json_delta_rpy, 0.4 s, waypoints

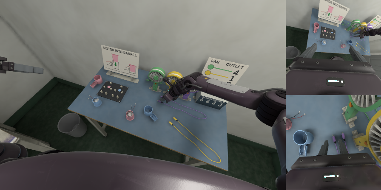R 578 -58 74, 21 37 -90, 87 -50 -1, 34. L 380 470 435, 56 -39 -73, -22 -92 32, 110. Base. Camera 126 13 739, 56 9 -82, 15 -99 0

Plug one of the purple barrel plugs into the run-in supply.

{"right": {"position": {"x": 0.5, "y": -0.4, "z": -5.1}, "rotation": {"roll": -0.1, "pitch": -0.1, "yaw": 0.0}}, "left": {"position": {"x": -0.3, "y": -0.2, "z": 0.3}, "rotation": {"roll": 0.1, "pitch": -0.1, "yaw": 0.0}}}
